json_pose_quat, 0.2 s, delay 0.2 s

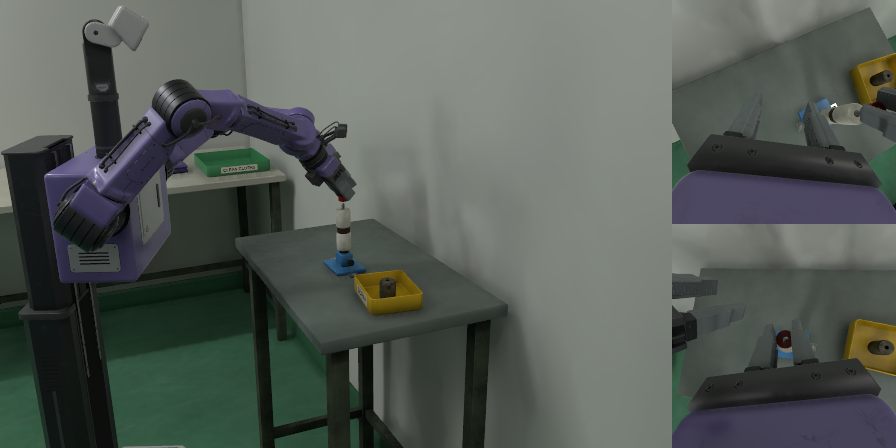R 582 119 1041, 53 37 -76, 58 -81 0, 23. L 590 237 1023, 60 -15 -79, -25 -97 0, 58. Base. Camera 567 -1525 1485, -1 95 -30, 100 0 -2
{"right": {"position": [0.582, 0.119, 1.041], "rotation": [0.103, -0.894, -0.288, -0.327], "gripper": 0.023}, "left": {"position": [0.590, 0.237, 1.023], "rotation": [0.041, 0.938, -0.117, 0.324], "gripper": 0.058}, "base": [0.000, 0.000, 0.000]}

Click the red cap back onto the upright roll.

{"right": {"position": [0.581, 0.118, 1.007], "gripper": 0.000}}
